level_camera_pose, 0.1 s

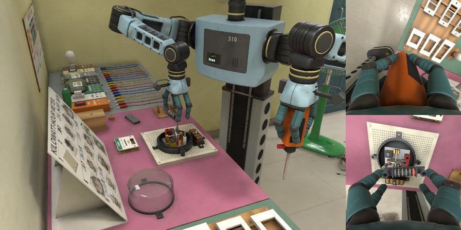R 8 473 974, -1 100 1, -48 -1 88, 83, tips 18 -47 131, 19 52 131, -19 44 131, -19 -46 131. L 280 354 604, 0 100 0, -72 0 -69, 19, tips 19 17 130, 19 -18 130, -19 -17 130, -19 17 130. Base. Camera 612, -1 45 89, 100 1 0
R502618493499600501452499588083t500500500i500500500m500500500r500500500 L570589401500600500428500431019t500500500i500500500m500500500r500500500 B500500500

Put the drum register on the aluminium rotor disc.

R510622490500600500465500594068t500503500i500495501 L570588401500600500428500431005t499473486i502543468m502543469r502457469
